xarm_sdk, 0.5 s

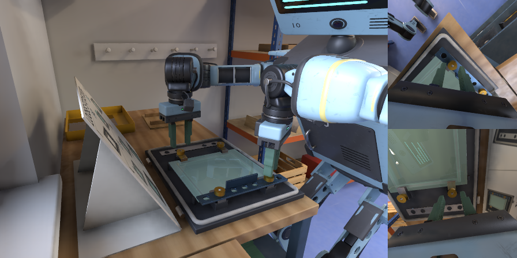R 559 -151 83, 0 0 -100, 99 10 0, 37. L 418 78 81, 1 1 -100, 85 53 1, 30. Base. Camera 812 467 372, -41 -84 -35, -90 43 1
right.set_servo_cartesian([558.7, -151.0, 83.0, -179.8, -0.1, 95.8])
right.set_gripper_position(287)
left.set_servo_cartesian([418.1, 78.2, 80.9, 179.4, 0.0, 122.0])
left.set_gripper_position(234)
base.move(0.0, 0.0, 0.0)

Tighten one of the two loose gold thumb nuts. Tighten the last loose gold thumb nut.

right.set_servo_cartesian([535.8, -145.3, 125.8, -179.9, -0.1, 155.5])
right.set_gripper_position(431)
left.set_servo_cartesian([423.0, 81.9, 118.4, 179.3, 0.5, 171.6])
left.set_gripper_position(428)
